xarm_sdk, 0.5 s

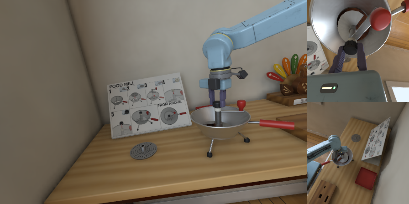R 436 310 165, 0 0 -100, -88 -47 0, 31. Camera -30 531 338, 96 3 -26, -2 -99 -17
arm.set_servo_cartesian([436.5, 310.1, 165.0, -179.8, 0.2, -61.9])
arm.set_gripper_position(364)

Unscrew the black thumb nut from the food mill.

arm.set_servo_cartesian([449.5, 302.1, 164.1, -179.9, -0.3, -3.7])
arm.set_gripper_position(232)
